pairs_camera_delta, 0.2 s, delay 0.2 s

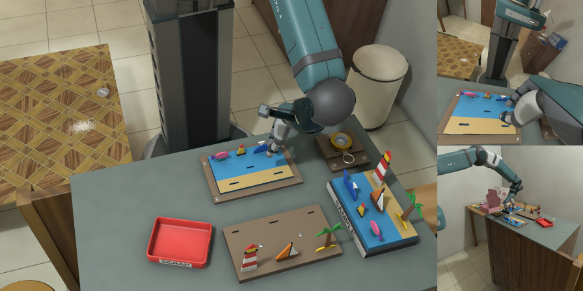R 107 2 922, -32 70 64, 15 -63 76, 6, tips 15 32 124, 16 62 126, 6 44 73. Base. Camera 1717, 0 -64 -77

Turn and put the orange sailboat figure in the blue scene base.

position x=+5 y=+39 z=-44 rotation rx=-22.2 ry=+18.4 rz=+33.9 thumb thumb_x=+0 thumb_y=+0 thumb_z=+0 index index_x=+0 index_y=+0 index_z=+0 middle middle_x=+0 middle_y=+0 middle_z=+1 | base forward=+0 left=+0 turn_left=+0.0
